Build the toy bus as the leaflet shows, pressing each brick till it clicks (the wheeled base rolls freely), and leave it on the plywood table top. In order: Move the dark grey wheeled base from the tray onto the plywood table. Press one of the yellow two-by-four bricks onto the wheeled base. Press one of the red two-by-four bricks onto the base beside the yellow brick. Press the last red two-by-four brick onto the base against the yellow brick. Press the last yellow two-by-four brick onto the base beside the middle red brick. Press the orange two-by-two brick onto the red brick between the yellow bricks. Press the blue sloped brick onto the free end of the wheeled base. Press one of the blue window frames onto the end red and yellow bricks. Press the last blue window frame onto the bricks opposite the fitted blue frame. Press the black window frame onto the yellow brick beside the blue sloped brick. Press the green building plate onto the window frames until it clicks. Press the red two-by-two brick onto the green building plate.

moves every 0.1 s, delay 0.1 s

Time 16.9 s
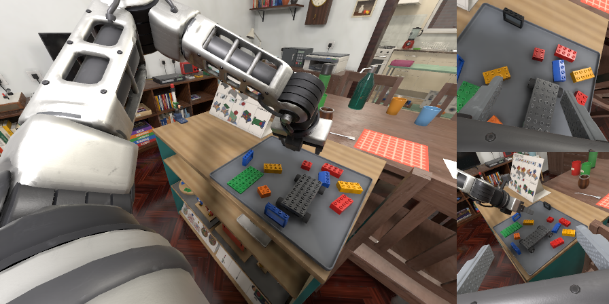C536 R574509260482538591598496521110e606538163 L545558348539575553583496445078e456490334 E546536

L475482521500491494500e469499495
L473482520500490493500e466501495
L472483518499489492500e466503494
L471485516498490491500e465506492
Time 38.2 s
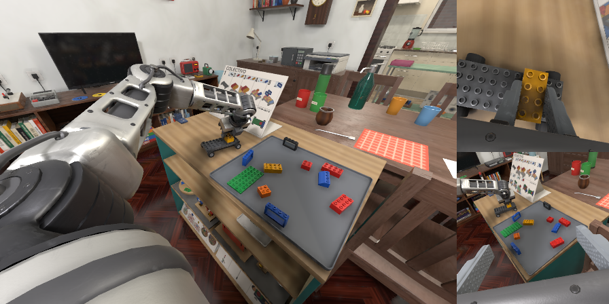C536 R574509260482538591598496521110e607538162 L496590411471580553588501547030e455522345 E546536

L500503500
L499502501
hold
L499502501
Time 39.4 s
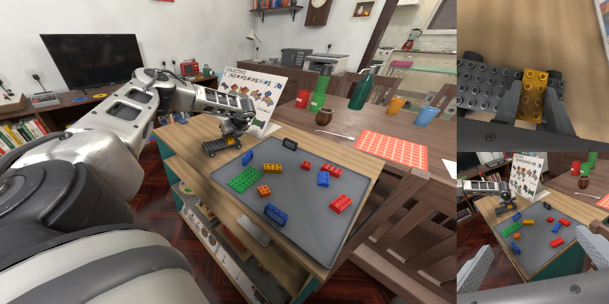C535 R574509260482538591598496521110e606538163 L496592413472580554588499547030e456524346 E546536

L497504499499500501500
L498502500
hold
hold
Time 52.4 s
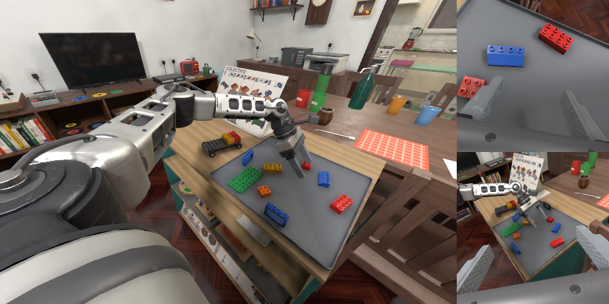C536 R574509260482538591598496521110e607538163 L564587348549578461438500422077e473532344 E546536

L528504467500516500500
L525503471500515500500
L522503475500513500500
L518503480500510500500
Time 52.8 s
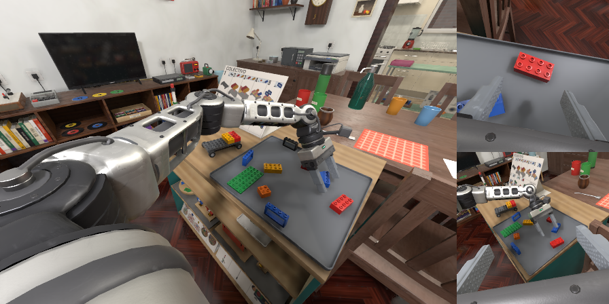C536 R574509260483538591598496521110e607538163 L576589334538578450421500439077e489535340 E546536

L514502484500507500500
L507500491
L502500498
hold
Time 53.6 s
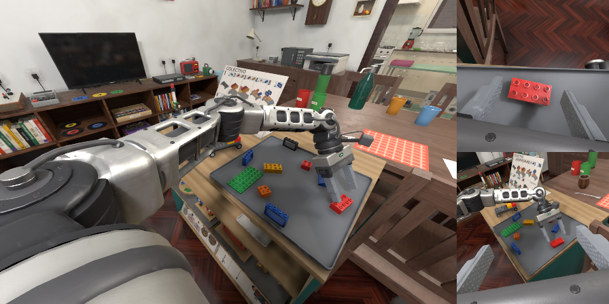C536 R574509260482538591598496521110e607538163 L582593328534578447416500446077e495538336 E546536

L502517496
L501510498
hold
hold
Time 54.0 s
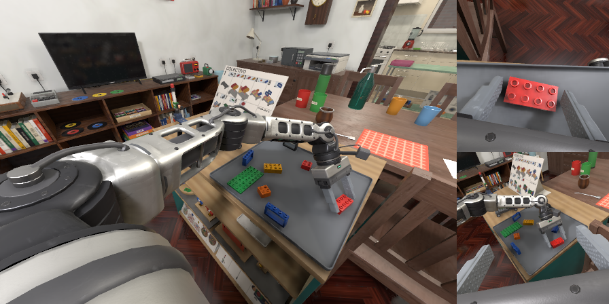C536 R574509260482538591598496521110e607538163 L582599327534578447416500446077e496541335 E546536

hold
L500500500500500500474
hold
hold
hold
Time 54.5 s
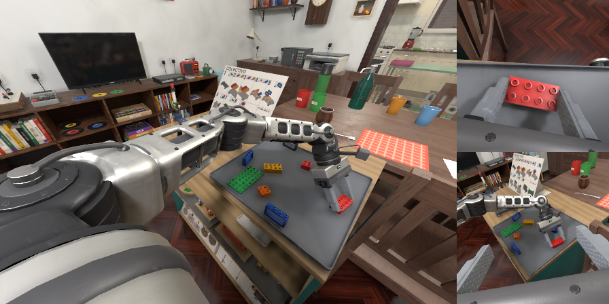C536 R574509260482538591598496521110e607538163 L582599327534578447416500446062e496541335 E546536

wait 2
L500489500
L499477502
L491471509500496500500e483480510
L482473516500490500500
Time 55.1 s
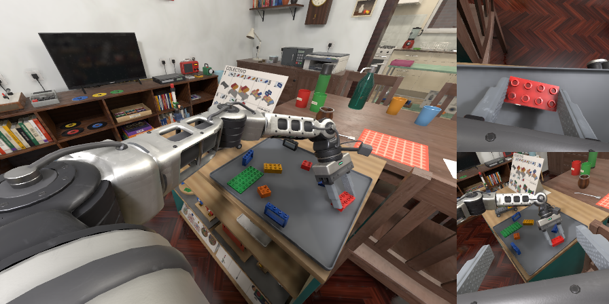C536 R574509260482538591598496521110e606538163 L581593328534578447416500445062e493536338 E546536

L472481525500486500500
L466490530500484500500
L464495532499482500500
L463497533499482500500
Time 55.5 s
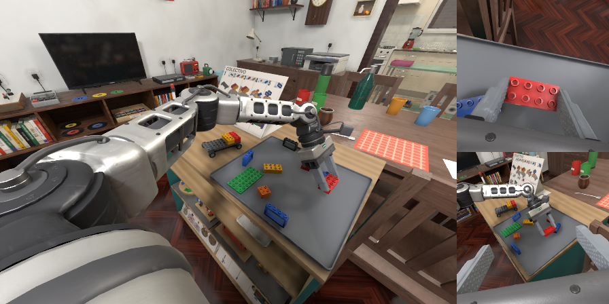C536 R574510260482538591598496521110e606538162 L569586339546578457431500428062e472531344 E546536

L463498533500482500500
Re500499500 L463498533500482501500e458492501
L463498533500483501500
L463498533500483500500
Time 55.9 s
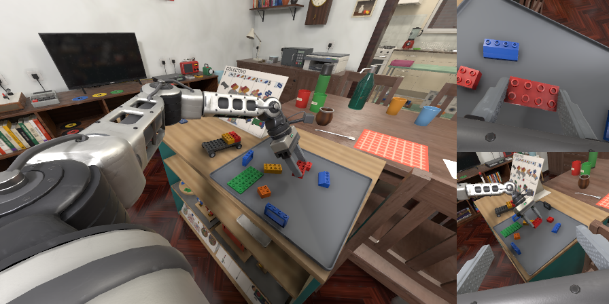C536 R574509260482538591598496521110e606538162 L552585354556578471454500411062e453529345 E546536

L462498533500482500500
L462497534500482500500
L463498534500482500500
L463499534500482501500
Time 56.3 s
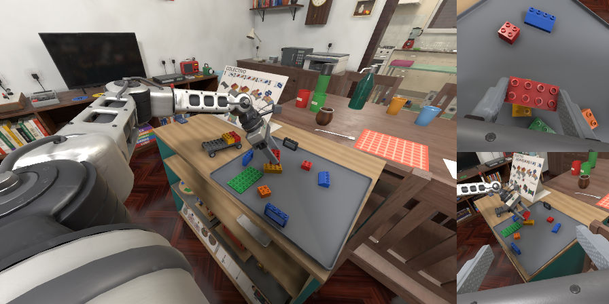C536 R574509260482538591598496521110e606538162 L535583369562578487480500402062e437529341 E546536

L462498533500483501500
L461498533500482500500
L461498534500482500500
L461498534501482500500
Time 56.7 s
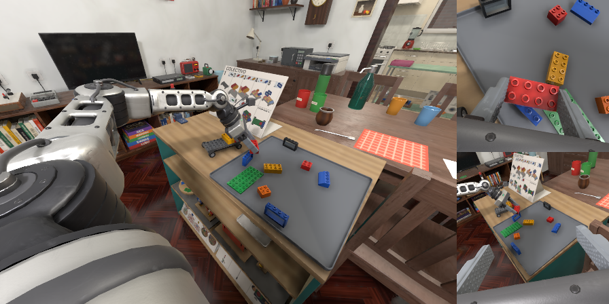C536 R574509260482538591598496521110e606538162 L518583384563578504508499400062e426529337 E546536

L462498533501482500500
L463498532500483500500
L466499529500485501500
L470500525500487501500
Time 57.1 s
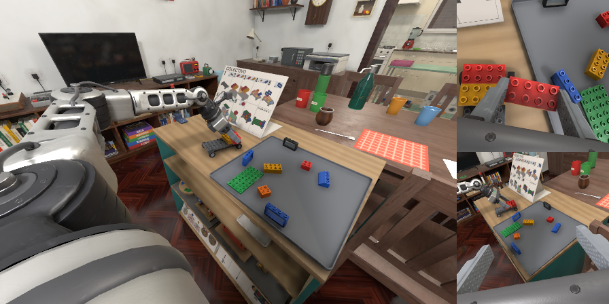C536 R574509260482538591598496521110e606538162 L501582398559578521533500406062e420530333 E546536

L475502521500489500500
L481504516500492500500
L489507509500495500500
L495509504
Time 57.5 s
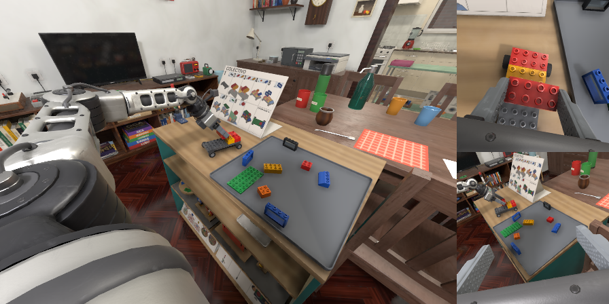C536 R574509260482538591598496521110e606538162 L491583407555578529547500412062e419530332 E546536

L499507501
hold
hold
hold
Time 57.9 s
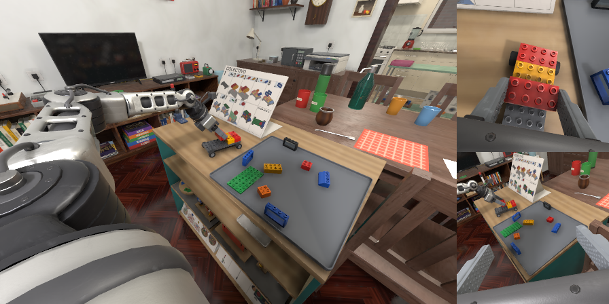C536 R574509260482538591598496521110e606538162 L491585407555578530548500412062e419530333 E546536

hold
hold
L500499500
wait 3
L500505500
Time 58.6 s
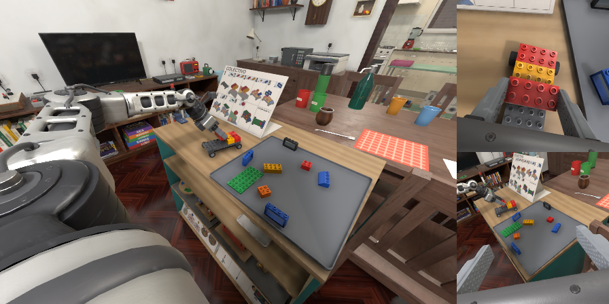C536 R574509260482538591598496521110e606538162 L491585407555578530548500412062e419530333 E546536

L500511500
L500513500
L500512500
L502508500
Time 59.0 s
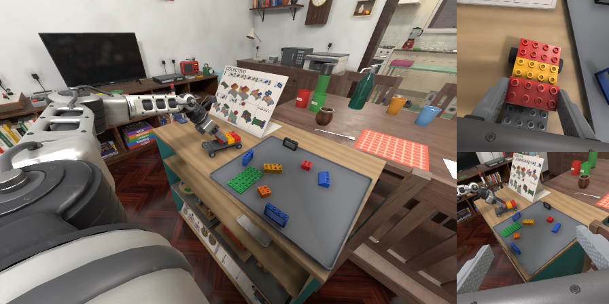C536 R574509260482538591598496521110e606538162 L491590407555578530548500412062e420531333 E546536

L503504501
L502502500
L500502499
L499502500
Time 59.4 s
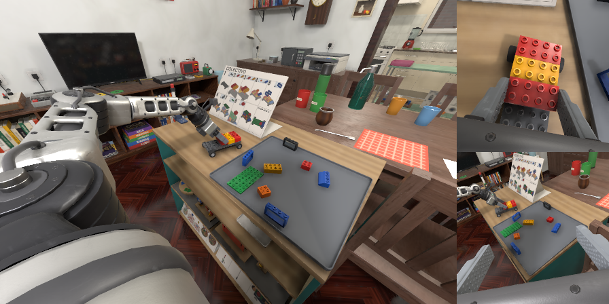C536 R574509260482538591598496521110e606538162 L491591407555578530548500412062e421531334 E546536

L499502502
L499502501
L500502500
L500506500
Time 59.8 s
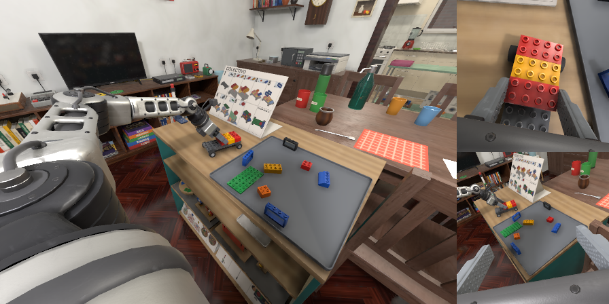C536 R574509260482538591598496521110e606538162 L491592407555578530547500412062e421531334 E546536

L500511500499500502500
L499518499498500503500
L498523499498500504500
L498521498
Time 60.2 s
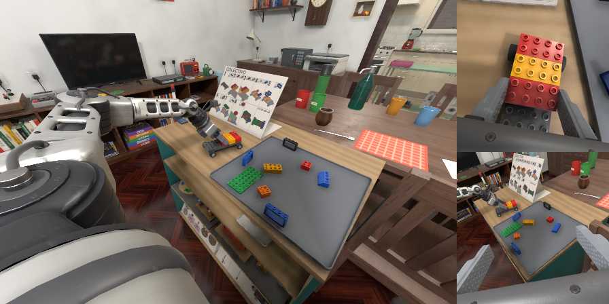C535 R574510260482538591598496521110e606538163 L492593409555578530548500412062e422532335 E546536

L496520498
L496512498499500502500
L497503498499500501500
L499501499
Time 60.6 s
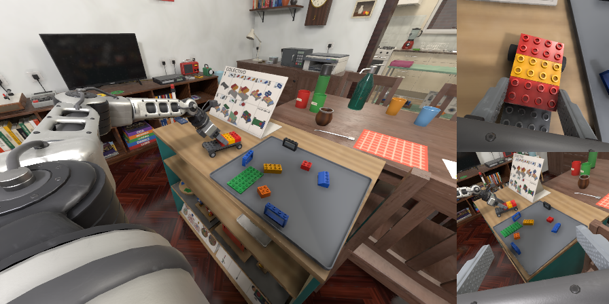C536 R574509260482538591598496521110e606538162 L491592408555578530548500412062e421532334 E546536

L500501500500500500500
hold
hold
L500501500500500500515
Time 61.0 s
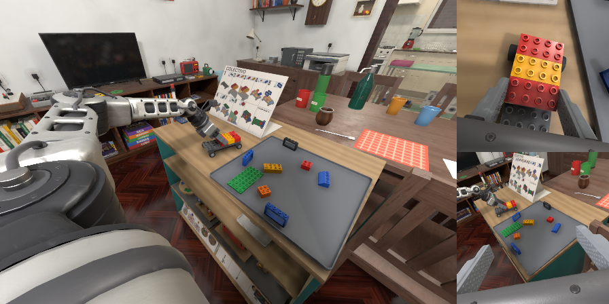C536 R574509260482538591598496521110e606538162 L491592407555578530548500412062e421532334 E546536

hold
hold
hold
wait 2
L501489499
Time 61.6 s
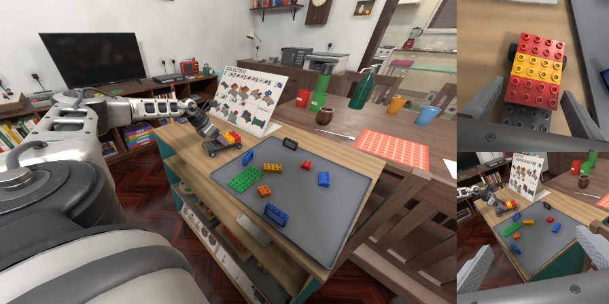C536 R574509260482538591598496521110e606538162 L491593407555578530548500412077e421532334 E546536

L503478495500498500500
L510480484499491501500
L518487472499485501500
L521493466500482500500
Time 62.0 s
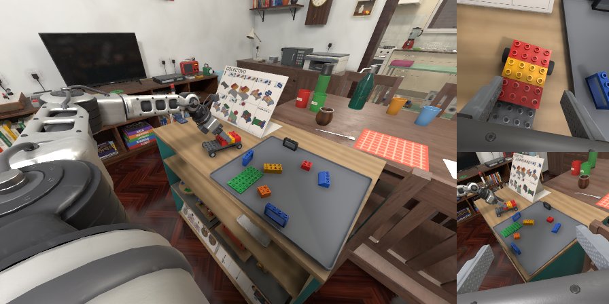C536 R574509260482538591598496521110e606538162 L496585400550578536558500419077e417530331 E546536

L522497464500481500500
L524499465499481500500
L526499466500480500500
L528499469500480500500
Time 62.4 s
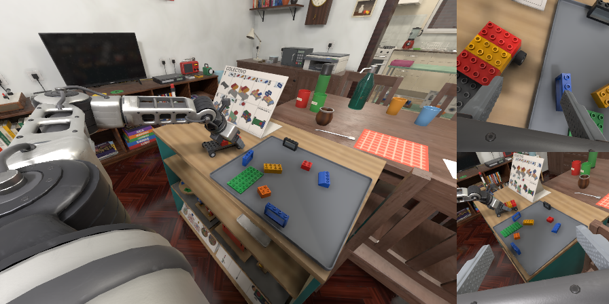C536 R574509260482538591598496521110e606538162 L506584384538579549579501439077e419530332 E546536

Re500500500 L531499472500481499500e534496520
L534500475499481499500e545493522
L536499479499480500500e554497523
L538501483500480500500e560500519
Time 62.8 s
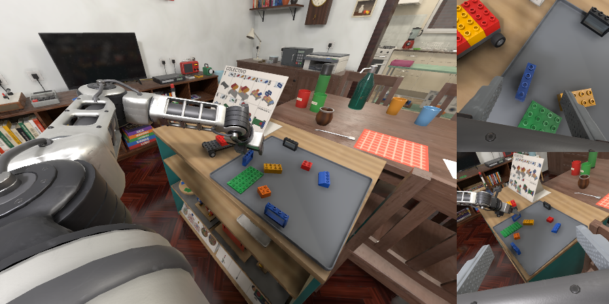C536 R574510260482538591598496521110e606538162 L521584373522579558593500464077e437529342 E546536

L539502485500481500500e562499513
L536503488499483500500
L530506490499486500500
L519513493500492500500
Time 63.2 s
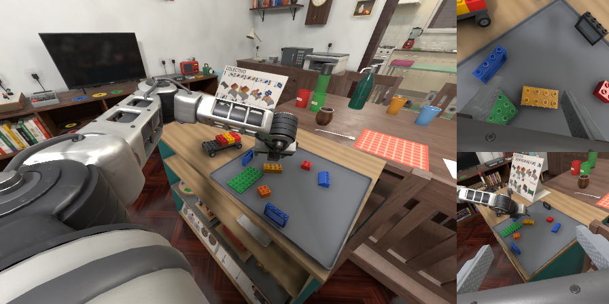C536 R574509260482538591598496521110e606538162 L536585368506579561599500490077e463529345 E546536

L508517497500497500500
L502511499
hold
L500500500
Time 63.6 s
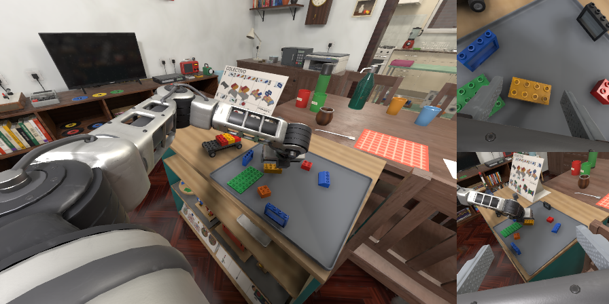C536 R574509260482538591598496521110e606538162 L539590367505579561600500493077e467532345 E546536

hold
hold
hold
L500511503
L501522505
